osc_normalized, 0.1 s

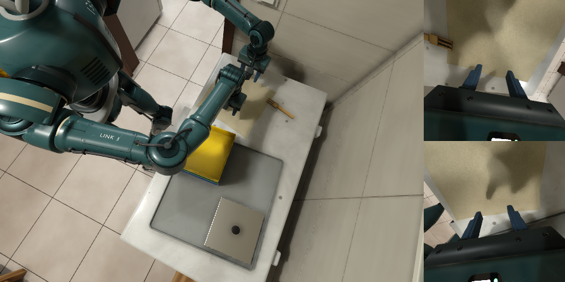R 492 6 63, 1 1 -100, 91 -41 1, 55. L 568 165 69, 0 -1 -100, -91 42 -1, 54. Base. Camera 461 -358 779, -2 30 -95, 99 11 2

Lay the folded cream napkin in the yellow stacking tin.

[0.000, 0.008, -0.061, 0.006, 0.004, -0.015, 0.00, 0.011, 0.007, -0.069, 0.000, 0.000, -0.007, 0.02, 0.000, 0.000, 0.000]
